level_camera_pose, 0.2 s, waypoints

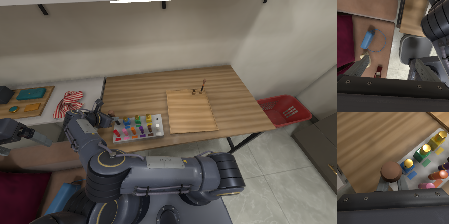R -301 597 367, 28 79 55, 89 0 -45, 17. L -443 383 128, 0 100 0, 97 0 24, 110. Camera 704, 0 83 56, 100 0 0
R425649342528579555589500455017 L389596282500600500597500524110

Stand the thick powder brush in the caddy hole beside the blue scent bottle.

R425651342528579555589500454000
